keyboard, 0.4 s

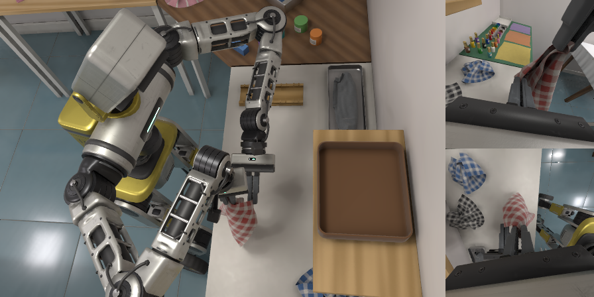R -146 912 338, 0 100 0, -99 0 -11, 8. L -96 997 364, -10 44 -89, -99 0 11, 2. Base. Camera 1222, -15 88 46, 98 17 0

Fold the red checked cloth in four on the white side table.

R> x3 L> a1 r2 s2 i1 x2
